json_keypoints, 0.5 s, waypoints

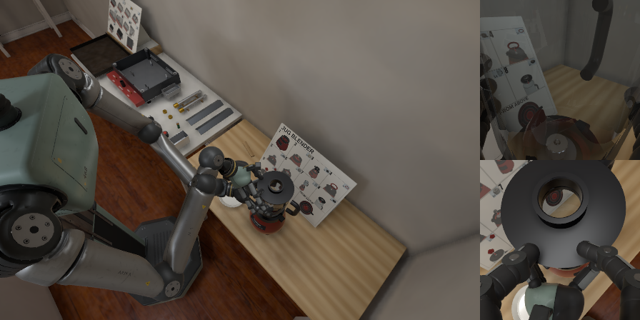R 615 -80 349, 66 -14 -74, -23 -97 -3, 34, tips 0 -29 146, 23 103 129, 0 23 147, -23 102 129. L 666 -92 235, 91 -42 0, -42 -91 -1, 119, tips 0 71 145, 23 -67 146, 0 -66 147, -23 -65 146. Base. Camera 453 -448 1131, 13 52 -84, 97 -23 0
{"right": {"points": [536.4, -63.3, 438.0, 621.7, -53.5, 349.9, 609.1, -106.0, 348.4], "thumb": [0.0, -28.5, 146.4], "index": [23.0, 102.5, 128.7], "middle": [0.0, 23.2, 146.8], "ring": [-23.0, 102.2, 129.5]}, "left": {"points": [557.2, -42.1, 235.7, 637.0, -155.6, 234.5, 695.3, -29.2, 236.3], "thumb": [0.0, 70.8, 145.4], "index": [23.0, -67.1, 146.4], "middle": [0.0, -66.1, 146.5], "ring": [-23.0, -64.8, 146.2]}, "base": [0.0, 0.0, 0.000]}

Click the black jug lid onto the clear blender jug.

{"right": {"points": [536.7, -65.2, 424.7, 621.3, -57.1, 336.3, 609.3, -106.7, 335.0], "thumb": [0.0, -22.1, 144.7], "index": [23.0, 102.6, 128.6], "middle": [0.0, 27.5, 148.0], "ring": [-23.0, 102.3, 129.4]}, "left": {"points": [557.8, -42.1, 234.8, 640.1, -149.4, 233.9, 693.0, -36.5, 235.0], "thumb": [0.0, 39.7, 150.9], "index": [23.0, -47.6, 149.0], "middle": [0.0, -48.7, 149.2], "ring": [-23.0, -47.5, 149.2]}, "base": [0.0, 0.0, -0.001]}
